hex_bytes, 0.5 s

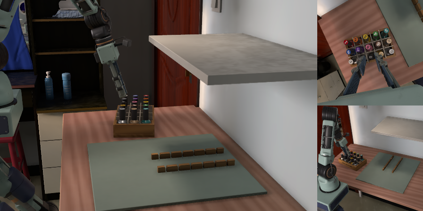R -136 391 1433, 30 95 0, 2 0 -100, 33. Base. Camera 536, 0 30 95, 100 0 0

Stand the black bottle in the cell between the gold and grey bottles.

8A07FE57F8024FC7E6A89800800800
